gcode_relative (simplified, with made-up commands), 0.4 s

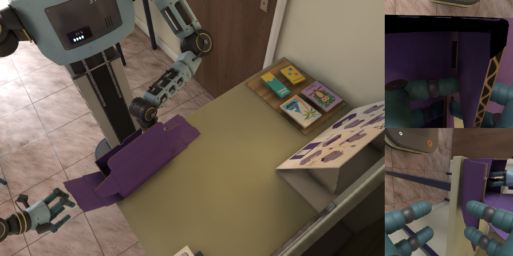R 405 -332 56, -9 76 -64, -8 63 77, 38, tips 19 -27 111, 19 27 112, -19 27 112, -19 -27 111. L 374 12 -8, 15 3 -99, -12 99 1, 0, tips 19 18 108, 19 4 100, -19 -7 108, -19 7 107. Base. Camera 901 -170 938, -47 29 -83, 59 81 -5

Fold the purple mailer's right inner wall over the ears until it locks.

T1 G91 G1 X-7.1 Y57.7 Z23.4 A0.0 B0.0 C0.0 S38.3
T2 G91 G1 X0.0 Y0.0 Z0.0 A0.0 B0.0 C0.0 S0.2
